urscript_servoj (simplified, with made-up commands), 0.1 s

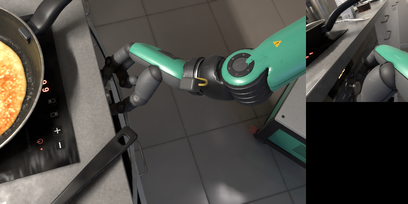R joints -59 44 20 -71 -38 156, 605 647 810, 37 67 -64, 87 -50 -1, 23, tips 21 28 154, 22 89 155, 9 54 93. Camera 399 822 1406, 20 -32 -92, -82 -58 2
servoj([-1.0331, 0.7672, 0.3509, -1.2429, -0.6633, 2.7314])
rq_move(205)
set_thumb([0.021, 0.028, 0.154])
set_index([0.022, 0.089, 0.155])
set_middle([0.009, 0.054, 0.093])

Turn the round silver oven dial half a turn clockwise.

servoj([-1.0332, 0.7835, 0.3207, -1.2455, -0.6633, 2.7339])
rq_move(218)
set_thumb([0.021, 0.035, 0.154])
set_index([0.023, 0.083, 0.155])
set_middle([0.008, 0.054, 0.093])
